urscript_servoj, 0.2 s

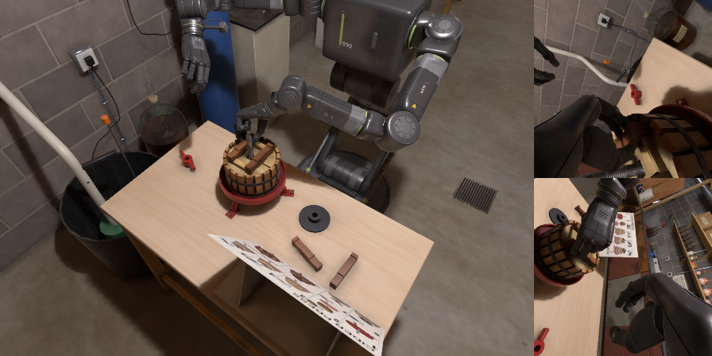R joints 85 68 -64 101 96 -55 -44, 546 -296 322, 49 -6 -87, 38 91 15, 28, tips 15 25 125, 23 68 125, 6 68 125, -10 40 66, -22 39 60. L joints 70 9 -63 88 56 -65 -32, 535 -112 196, 48 -1 -88, 1 100 0, 15, tips 14 -31 124, 23 -61 125, 6 -61 125, -10 -43 56, -22 -41 51. Torso joints 265. Base. Camera 1081 420 949, -48 -41 -78, -61 79 -3
servoj([1.4846, 1.1897, -1.1231, 1.7678, 1.6790, -0.9637, -0.7637]) # right
rq_move(181) # right
set_thumb([0.015, 0.025, 0.125]) # right
set_index([0.023, 0.068, 0.125]) # right
set_middle([0.006, 0.068, 0.125]) # right
set_ring([-0.010, 0.040, 0.066]) # right
set_little([-0.022, 0.039, 0.060]) # right
servoj([1.2227, 0.1561, -1.1031, 1.5277, 0.9784, -1.1330, -0.5534]) # left
rq_move(215) # left
set_thumb([0.014, -0.031, 0.124]) # left
set_index([0.023, -0.061, 0.125]) # left
set_middle([0.006, -0.061, 0.125]) # left
set_ring([-0.010, -0.043, 0.056]) # left
set_little([-0.022, -0.041, 0.051]) # left
set_torso([0.265])
set_base([0.000, 0.000, 0.0000])

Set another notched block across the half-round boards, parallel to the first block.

rq_move(182) # right
set_thumb([0.015, 0.026, 0.125]) # right
set_index([0.024, 0.067, 0.125]) # right
set_middle([0.006, 0.069, 0.125]) # right
set_little([-0.021, 0.039, 0.060]) # right
servoj([1.2192, 0.1559, -1.1050, 1.5248, 0.9764, -1.1280, -0.5565]) # left
rq_move(255) # left
set_thumb([0.015, -0.049, 0.118]) # left
set_index([0.022, -0.052, 0.122]) # left
set_middle([0.006, -0.052, 0.121]) # left
set_little([-0.021, -0.041, 0.052]) # left
